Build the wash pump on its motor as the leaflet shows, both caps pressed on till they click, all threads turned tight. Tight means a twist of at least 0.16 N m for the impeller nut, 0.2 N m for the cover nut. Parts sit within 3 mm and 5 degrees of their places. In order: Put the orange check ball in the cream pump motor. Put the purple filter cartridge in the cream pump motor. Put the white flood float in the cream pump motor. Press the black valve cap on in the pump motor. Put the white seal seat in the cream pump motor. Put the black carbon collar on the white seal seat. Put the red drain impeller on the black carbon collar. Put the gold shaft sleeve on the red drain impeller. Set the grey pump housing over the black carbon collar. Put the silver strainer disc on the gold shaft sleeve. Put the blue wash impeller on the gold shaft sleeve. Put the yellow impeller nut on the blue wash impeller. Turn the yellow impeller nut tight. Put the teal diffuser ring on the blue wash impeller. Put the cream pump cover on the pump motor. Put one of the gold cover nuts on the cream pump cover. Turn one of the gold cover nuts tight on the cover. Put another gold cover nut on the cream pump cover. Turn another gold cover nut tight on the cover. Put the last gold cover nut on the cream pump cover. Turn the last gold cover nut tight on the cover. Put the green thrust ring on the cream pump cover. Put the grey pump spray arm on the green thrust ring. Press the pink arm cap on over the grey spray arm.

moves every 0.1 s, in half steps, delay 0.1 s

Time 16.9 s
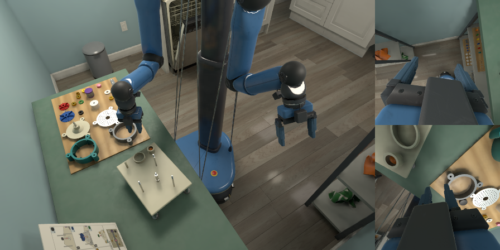C551 R428704416501600500400501508035e452666492 L585667368521588458403515481094e544666447

R414510590501502503503
R414510590
R414510590501500503503
R414512590
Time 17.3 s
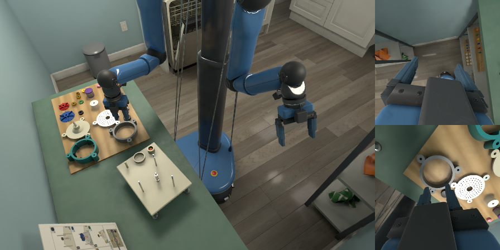C551 R410707436501600499400501509041e455666500 L585667368521588458403515481094e544666447

R412512589
R412510589
R412510589502502501505
R412510589
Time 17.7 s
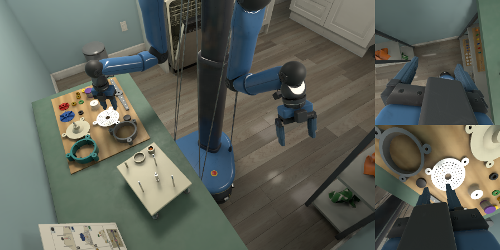C551 R391709456500600499400501509046e455666499 L585667368521588458403515481094e544666447

R411510591501500503503
R411510591
R411510591
R415508588
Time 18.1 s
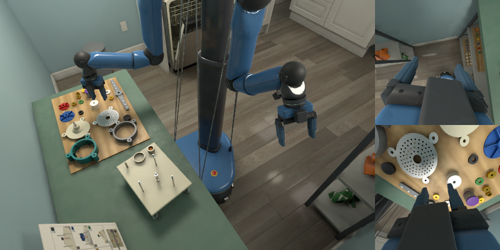C551 R370712479500600499400500509049e446666497 L585667368521588458403515481094e544666447

R420508582504502502504
R430506569
R443506557502500501500
R461508537
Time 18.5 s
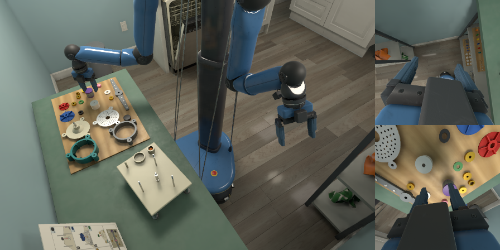C551 R356713493500600499401500510053e434664498 L585667368521588458403515481094e544666447

R479510521
R491508509
hold
hold
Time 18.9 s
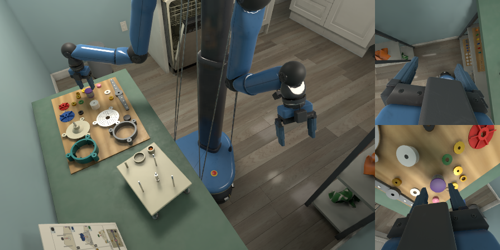C551 R352715497500600500400500510053e432664498 L585667368521588458403515481094e544666447

hold
hold
R499510497
R498522495
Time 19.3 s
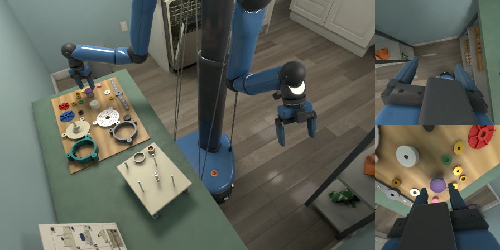C551 R352715497500600500400500510053e432664498 L585667368521588458403515481094e544666447

R497526496
R498524499
R500524500
R502520501
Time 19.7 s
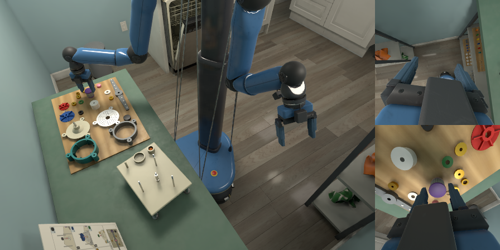C551 R352721496500600500400500510053e432664498 L585667368521588458403515481094e544666447

R500512500
hold
hold
R500498500500500500481
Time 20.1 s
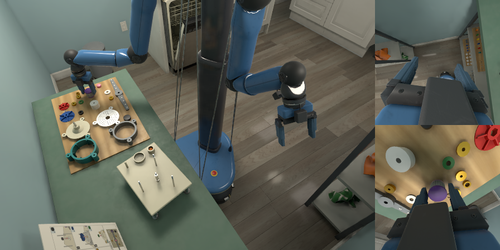C551 R352723496500600500400500510053e432664498 L585667368521588458403515481094e544666447

hold
hold
hold
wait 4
R504486495
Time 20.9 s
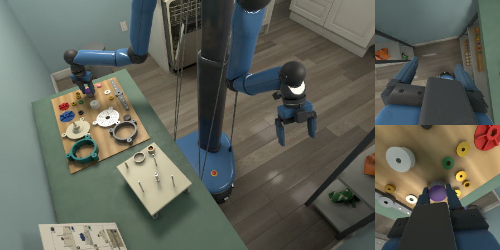C551 R352723496500600500400500510042e432664498 L585667368521588458403515481094e544666447

R510470489
R522462471
R538460452
R554462430500502500500
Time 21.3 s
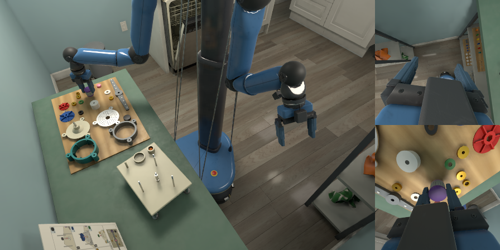C551 R355717491500600500400500510042e436665497 L584667368522588458403515481094e544666447

R565468418
R570476411
R570482407
R570486407499502497500
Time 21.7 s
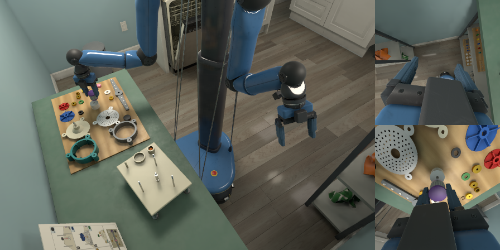C551 R369710473499600501401499511042e446666496 L585667368521588458403515481094e544666447

R572488408
R572488408498502499500
R573488406498502499500
R573486406498502499500
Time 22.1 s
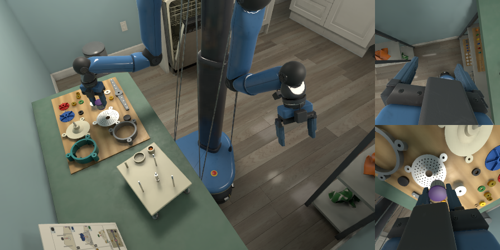C551 R385707453499600501401499512042e450666496 L585667368522588458403515481094e544666447

R570486407498504499500
R570486407
R571486405
R571486405499502497500
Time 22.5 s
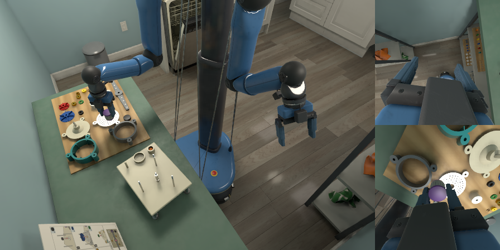C551 R401704432499600500401499514042e449666492 L585667368522588458403515481094e544666447

R571486405
R571486405498502499500
R573486406498502499500
R573486406
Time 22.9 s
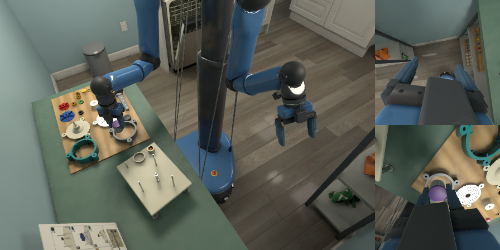C551 R416701412499600500401499516042e447664480 L585667368522588458403515481094e544666447

R570486407498502499500
R566486410
R564490415499502497500
R553494428
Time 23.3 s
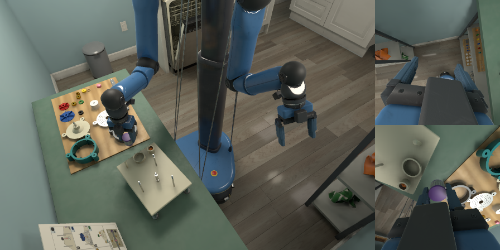C551 R433698390500600500401500517042e448660466 L585667368522588458403515481094e544666447

R542496442
R528502463
R516508479
R506508492
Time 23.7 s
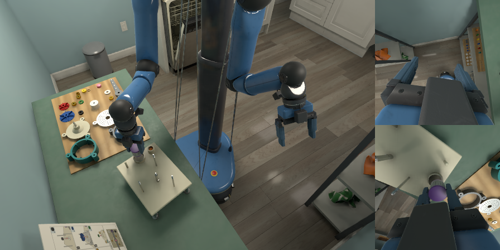C551 R440699381500600500402500517042e449657458 L585667368521588458403515481094e544666447

hold
hold
hold
hold
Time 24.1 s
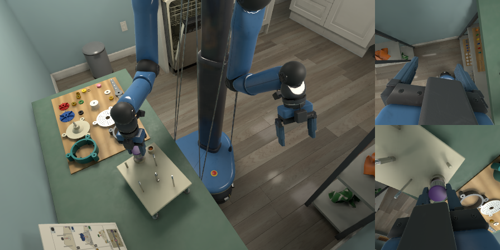C551 R440699380500600500402500517042e449657458 L585667368521588458403515481094e544666447

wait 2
R500500500
R500504500
R498506499
R498506499
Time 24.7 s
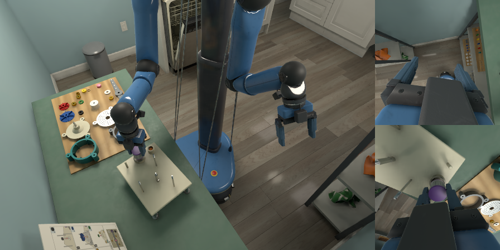C551 R440700380500600500402500517042e449657458 L585667368521588458403515481094e544666447

R500504500
hold
R500502500
R500506500
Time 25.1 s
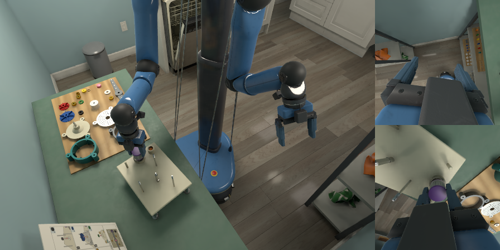C551 R440701380500600500402500517042e449657458 L585667368521588458403515481094e544666447

R500508500
R500508500
R500510500
R500510500
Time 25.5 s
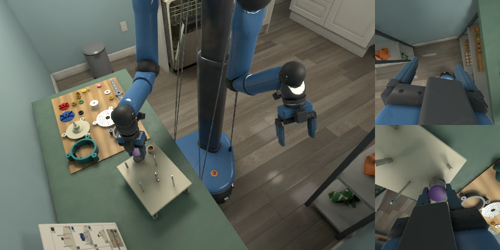C551 R440703380500600500402500517042e449657459 L585667368521588458403515481094e544666447

R500508500
R500508500
R500508500
hold
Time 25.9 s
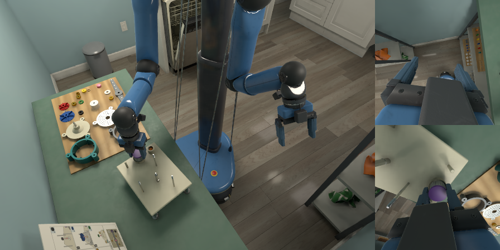C551 R440705380500600500402500517042e449657459 L585667368521588458403515481094e544666447

hold
R499500502502500501510
R499500502502500501508
hold
R500500500
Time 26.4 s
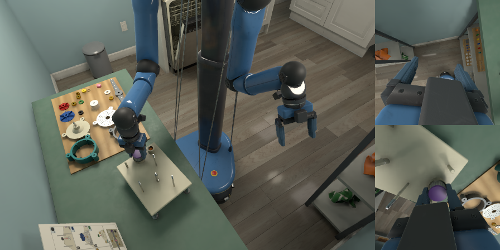C551 R440705380500600500402500517053e449657459 L585667368521588458403515481094e544666447

hold
hold
hold
hold
R500482500
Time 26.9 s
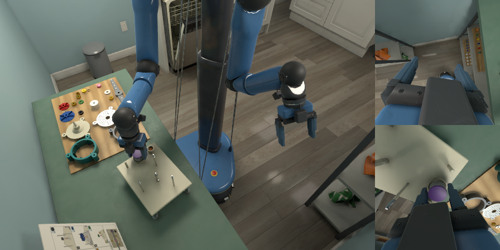C551 R440705380500600500402500517050e449657458 L585667368521588458403515481094e544666447

R498466504
R487464518
R472472536
R452486559500498500500
